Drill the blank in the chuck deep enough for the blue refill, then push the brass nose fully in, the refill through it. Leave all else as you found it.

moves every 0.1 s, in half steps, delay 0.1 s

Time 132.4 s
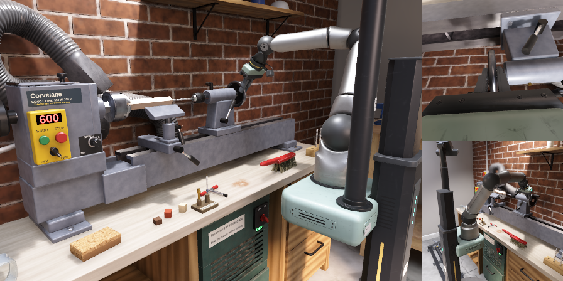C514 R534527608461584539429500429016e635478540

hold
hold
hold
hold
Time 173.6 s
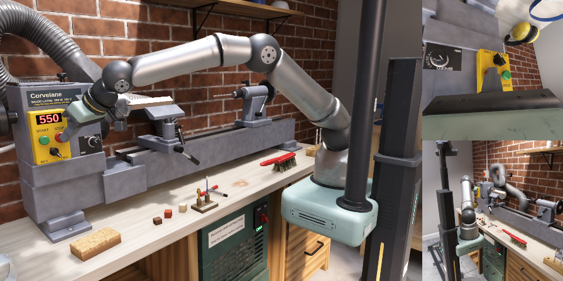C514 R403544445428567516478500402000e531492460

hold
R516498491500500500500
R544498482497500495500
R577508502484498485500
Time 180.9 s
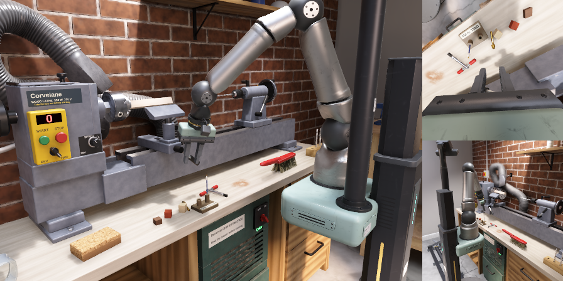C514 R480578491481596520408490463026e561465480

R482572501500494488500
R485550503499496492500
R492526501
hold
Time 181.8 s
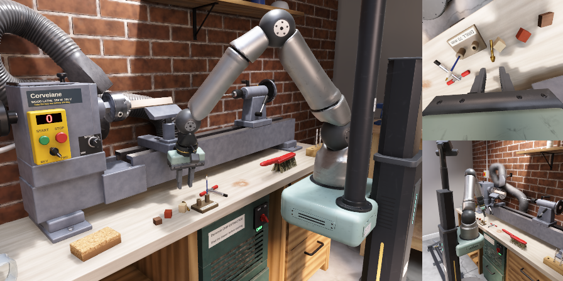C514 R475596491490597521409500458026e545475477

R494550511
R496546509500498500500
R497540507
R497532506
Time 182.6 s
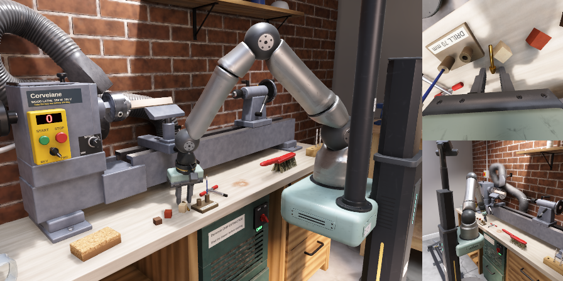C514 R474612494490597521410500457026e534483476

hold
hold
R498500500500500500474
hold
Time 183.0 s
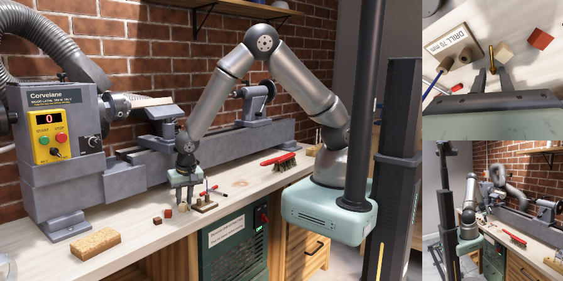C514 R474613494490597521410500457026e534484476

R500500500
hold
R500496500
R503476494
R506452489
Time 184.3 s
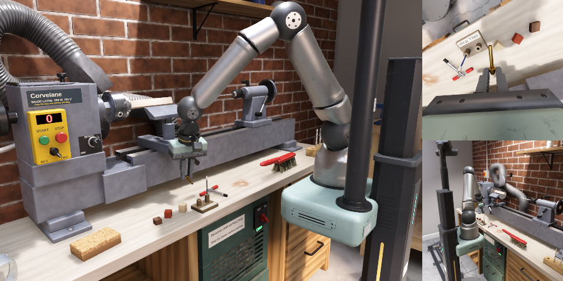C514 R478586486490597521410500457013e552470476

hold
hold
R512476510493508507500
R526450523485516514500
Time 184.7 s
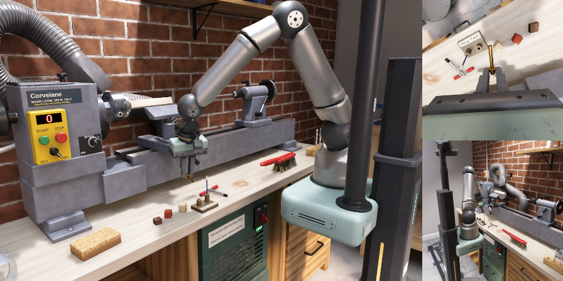C514 R478585486490597521409499458013e553469476

R538428538482522519500
R542418548481528523500
R545412563483532525500
R545412574487536524500
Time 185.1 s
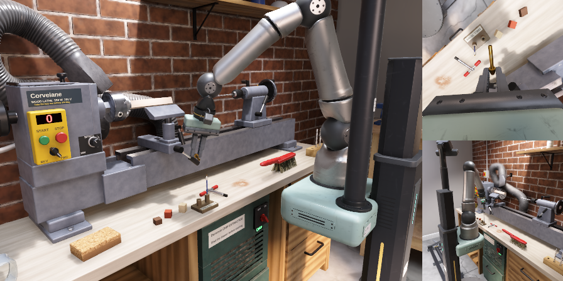C514 R486568495477597510405480477013e571461485

R539418585494538521500
R535426598502540521500
R526442611512540514500
R515454619521542510500
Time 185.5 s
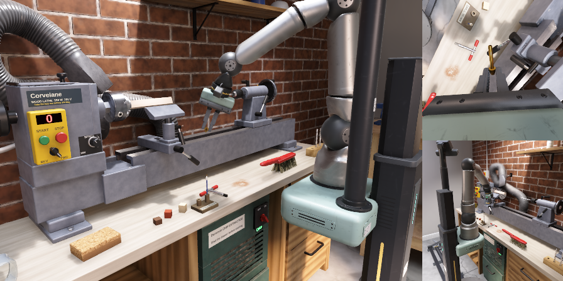C514 R495551516464592516407463506013e594456491

R494458621521546508500
R474456617517548507500
R449456609509548506500
R429456595503546507500
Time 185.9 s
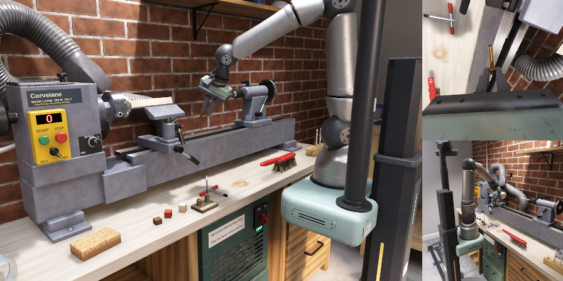C514 R492541541469587539416456532013e592456492

R425462576497542507500
R428468558494534509500
R442476540495526507500
R456482526495518505500
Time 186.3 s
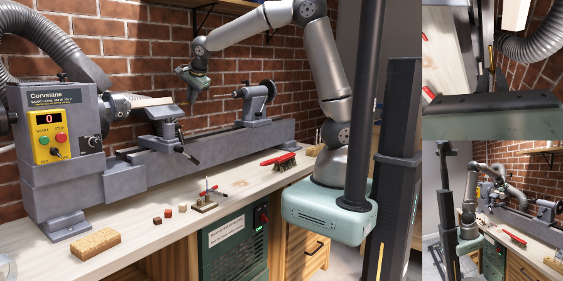C514 R476533557477587544432453556013e572460494

R477490514
hold
hold
R498500498
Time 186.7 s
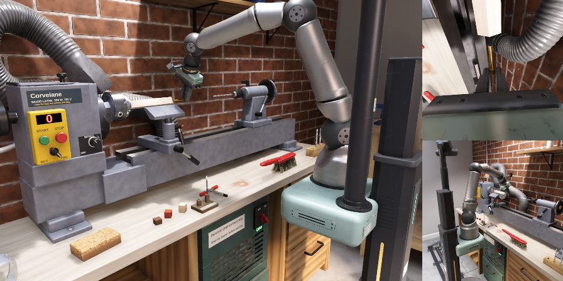C514 R472531559478587544436453561013e565463495

hold
R495500495
R492500490
R490500490
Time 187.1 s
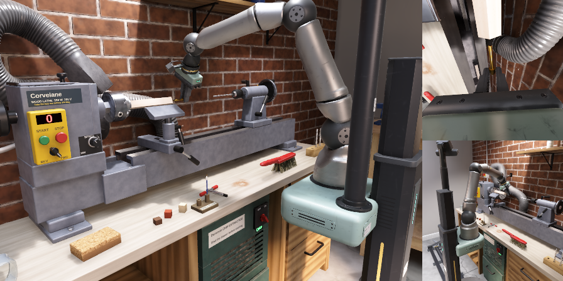C514 R471531558478587544436453561013e565463495

R492500490
hold
R498500498
hold
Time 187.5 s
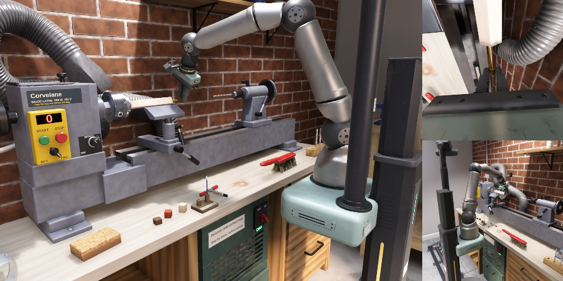C514 R469531557478587544436453561013e564463495

hold
R498502500
R496502499
R494500497
R493498495
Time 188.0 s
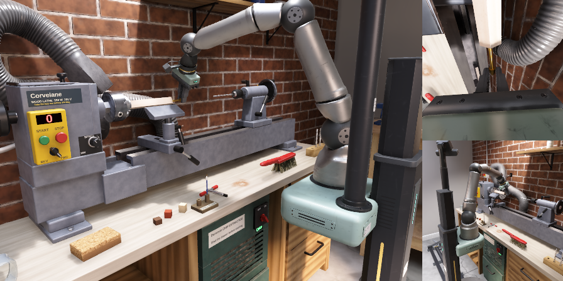C514 R469531556478587544436453561013e563464495

R491500494
R490500490
R485500483
R478500478
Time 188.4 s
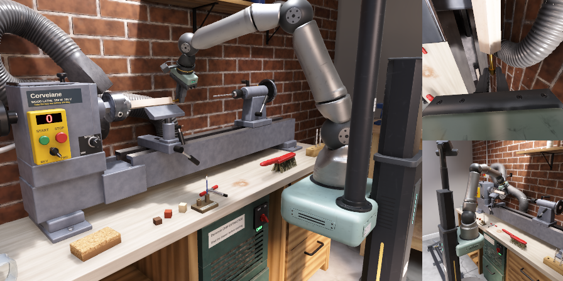C514 R467531554478587544436453561013e562464494

R476500477
R478500478
R481500482
R486500487
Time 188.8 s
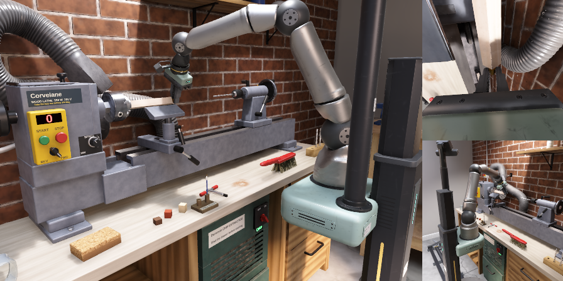C514 R462531549478587544436453561013e559465493

hold
R497500495
R497500495500500500500
hold
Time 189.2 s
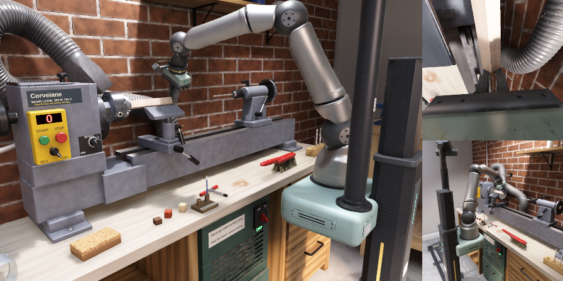C514 R461531549478587544436453561013e558466493

R496500497500500500511
R498500498
R506500501
R527492507500496500500
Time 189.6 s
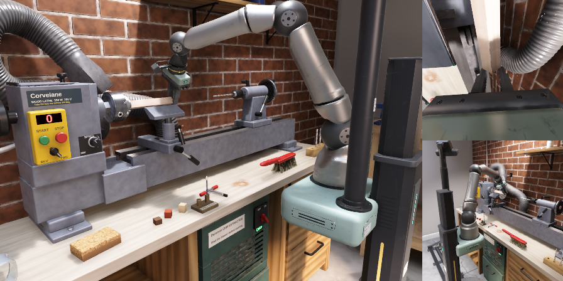C514 R461531549479587545436453561024e557466492

R551486511500492498500
R564498494503480493500
R569518468508468487500
R570526450511460486500
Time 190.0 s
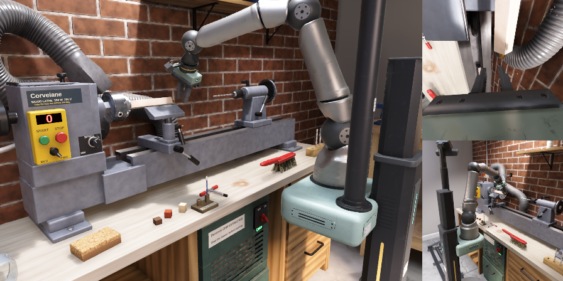C514 R472531548477587544428454552024e567462493

R571530446509458485500
R568536441509458483500
R562538440511458484500
R551544434511458484500
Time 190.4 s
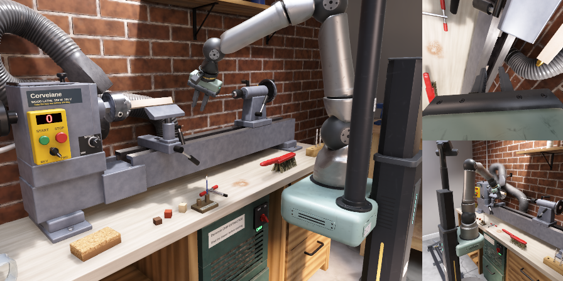C514 R487538536472586543411460522024e585457491

R541550432512458482500
R532556427512458482500
R526560426512458482500
R519562422512458482500
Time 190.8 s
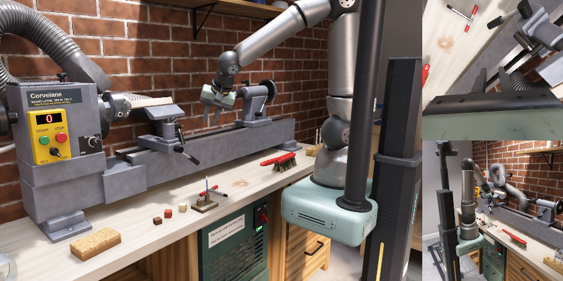C514 R496549521469585542405472488024e594456490

R511566419513460482500
R505568418513460484500
R503570419513460484500
R499564427513464484500
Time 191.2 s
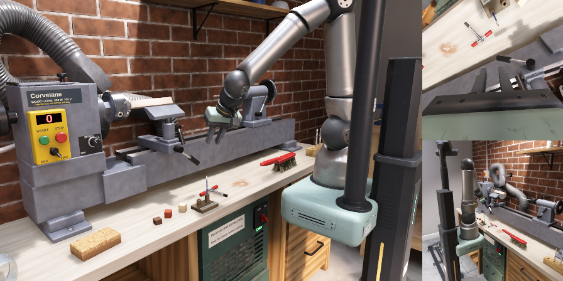C514 R499564503467585541411487456024e589457488

R496556434510470488500
R495544448508476491500
R499532463505484493500
R499518482503492496500
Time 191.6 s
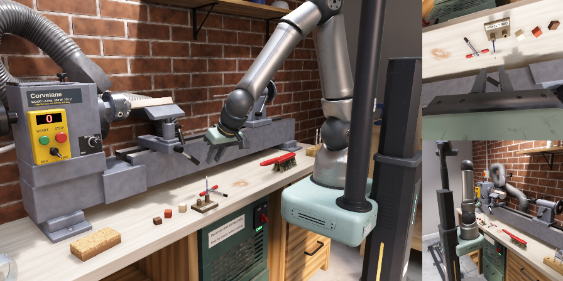C514 R499575490466585541422499438024e578459483

R499506494
hold
hold
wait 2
R498498502
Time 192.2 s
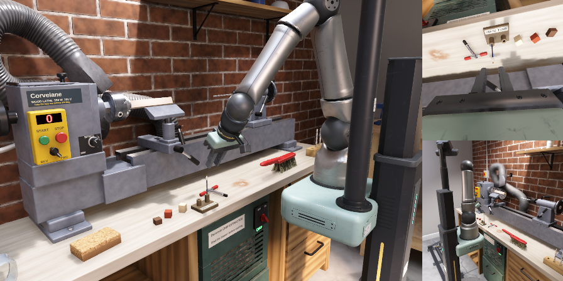C514 R499577488466585541423500436024e576459482

hold
hold
hold
R492522511e480506488
R484542521e459514482
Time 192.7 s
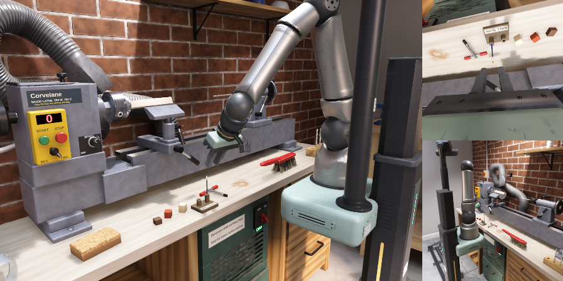C514 R498576488466585541423500436024e576459482

R482546521
R484540519
R487534516
R490526512
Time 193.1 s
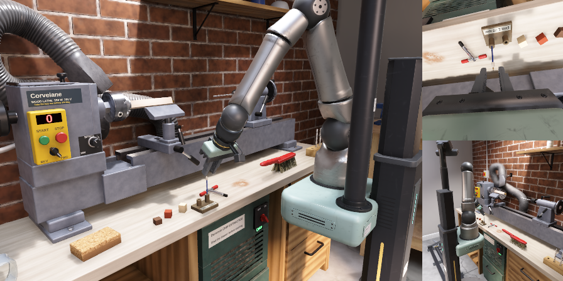C514 R495586493466585541423500436024e567463478

R495514507
hold
hold
hold
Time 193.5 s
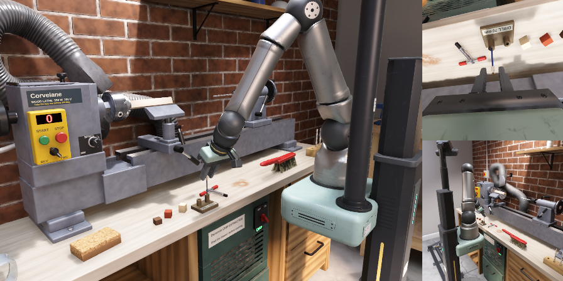C514 R493589494466585541423500436024e563464477

hold
R500500500500500498476
hold
hold
R500500500
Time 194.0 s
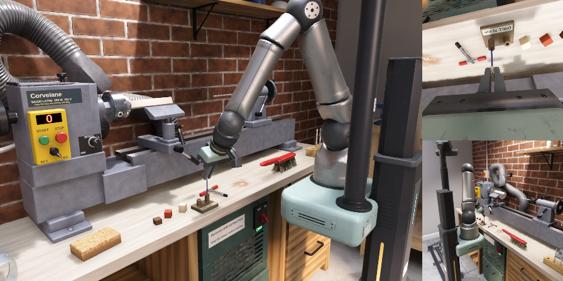C514 R493589494466585541423500436006e563464477

R500496500
R500470500
R500442500
R500426500
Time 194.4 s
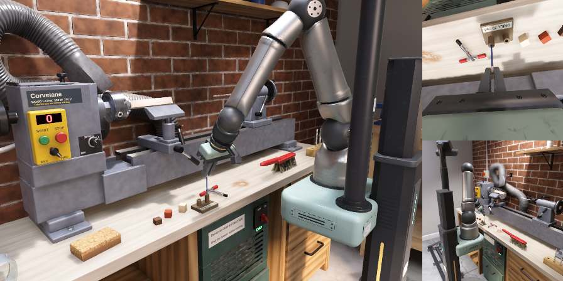C514 R493585494466585541423500436006e565463479

R500424502498500502500
R501420506491506502500
R502422513483512503500
R502438521472520507500
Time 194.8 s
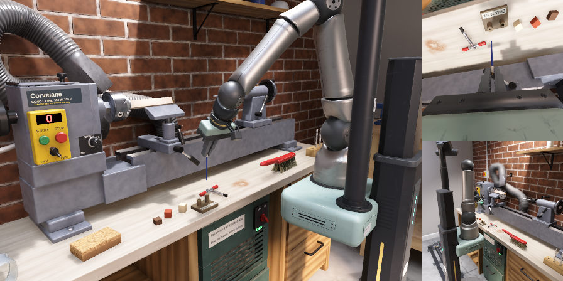C514 R493567495466586538421496438006e579458484

R503454527464526510500
R502460531460528509500
R504462533458530508500
R507464538458528508500
